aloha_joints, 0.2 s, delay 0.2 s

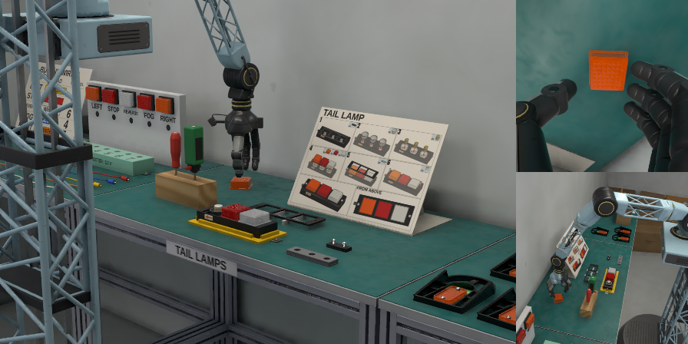R joints -22 76 -11 80 25 26 -36, 762 188 69, 1 0 -100, 85 53 1, 64, tips 0 -45 176, 30 43 178, 0 43 178, -30 43 178. Torso joints 773. Camera -1049 -1587 669, 71 67 -24, 69 -73 0
[-0.388, 1.325, -0.190, 1.401, 0.442, 0.446, -0.622, 0.42, 0.000, -0.045, 0.176, 0.030, 0.043, 0.178, 0.000, 0.043, 0.178, -0.030, 0.043, 0.178, 0.773]

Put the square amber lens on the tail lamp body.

[-0.395, 1.335, -0.190, 1.376, 0.437, 0.457, -0.617, 0.42, 0.000, -0.045, 0.176, 0.030, 0.043, 0.178, 0.000, 0.043, 0.178, -0.030, 0.043, 0.177, 0.773]
